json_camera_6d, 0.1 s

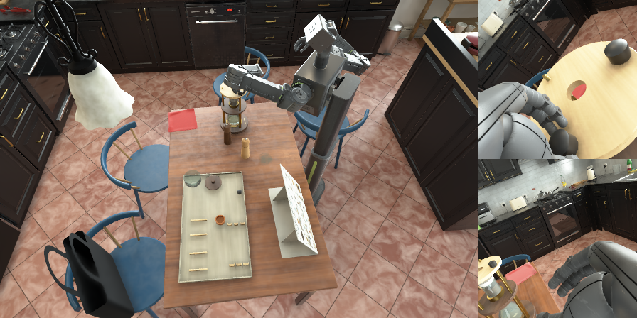R 381 -697 1811, -53 85 1, -79 -50 36, 27, tips 13 20 105, 18 59 106, 3 59 106, -11 60 102, -23 61 92. L 6 -406 1729, 0 58 81, 96 23 -17, 29, tips 13 -18 105, 20 -60 105, 5 -60 105, -8 -33 56, -18 -33 49. Base. Camera 1516, 0 -58 -81
{"right": {"position": [0.381, -0.697, 1.811], "rotation": [-0.313, -0.182, -0.932, -0.786, -0.501, 0.362], "gripper": 0.027, "thumb": [0.013, 0.020, 0.105], "index": [0.018, 0.059, 0.106], "middle": [0.003, 0.059, 0.106], "ring": [-0.011, 0.060, 0.102], "little": [-0.023, 0.061, 0.092]}, "left": {"position": [0.006, -0.406, 1.729], "rotation": [0.288, -0.778, 0.559, 0.958, 0.232, -0.169], "gripper": 0.029, "thumb": [0.013, -0.018, 0.105], "index": [0.020, -0.060, 0.105], "middle": [0.005, -0.060, 0.105], "ring": [-0.008, -0.033, 0.056], "little": [-0.018, -0.033, 0.049]}, "base": [0.000, 0.000, 0.000]}

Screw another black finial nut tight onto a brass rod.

{"right": {"position": [0.381, -0.697, 1.811], "rotation": [-0.313, -0.181, -0.932, -0.786, -0.501, 0.362], "gripper": 0.027, "thumb": [0.013, 0.020, 0.105], "index": [0.018, 0.059, 0.106], "middle": [0.003, 0.059, 0.106], "ring": [-0.011, 0.059, 0.102], "little": [-0.023, 0.061, 0.092]}, "left": {"position": [0.005, -0.405, 1.727], "rotation": [0.394, -0.746, 0.537, 0.919, 0.319, -0.232], "gripper": 0.029, "thumb": [0.013, -0.018, 0.105], "index": [0.021, -0.060, 0.105], "middle": [0.005, -0.060, 0.105], "ring": [-0.008, -0.033, 0.056], "little": [-0.018, -0.033, 0.050]}, "base": [0.000, 0.000, 0.000]}
